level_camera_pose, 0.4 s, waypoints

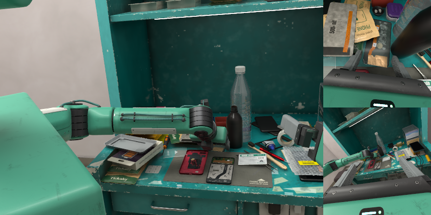R 226 207 445, 2 13 99, 97 24 -5, 110. L 138 500 1024, 27 71 65, 92 0 -38, 77. Camera 516, -3 32 95, 100 9 0
R557552361502513599597524495110 L534625506527571565592500462077

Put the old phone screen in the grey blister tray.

L534625506527571565593499462063
